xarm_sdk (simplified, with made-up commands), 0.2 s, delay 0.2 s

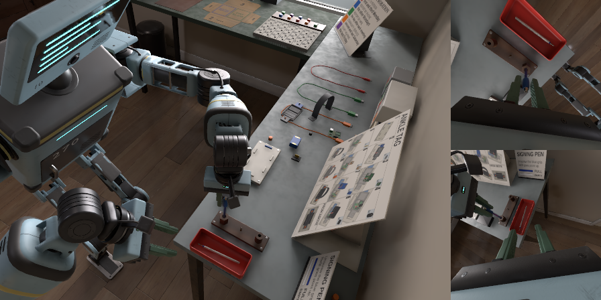R 577 -128 190, 49 45 -75, 56 -82 -12, 38. L 604 63 116, 1 -1 -100, -90 -44 0, 21. Camera 798 -313 806, -32 58 -75, 85 53 5
right.set_servo_cartesian([577.2, -127.5, 189.8, -170.9, -40.6, 28.5])
right.set_gripper_position(296)
left.set_servo_cartesian([603.7, 63.0, 115.8, -179.8, -0.5, -63.7])
left.set_gripper_position(160)

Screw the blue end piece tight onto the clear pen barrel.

right.set_servo_cartesian([577.4, -127.5, 189.6, -171.0, -40.6, 28.5])
left.set_servo_cartesian([603.5, 63.1, 116.1, -180.5, -0.3, -12.1])
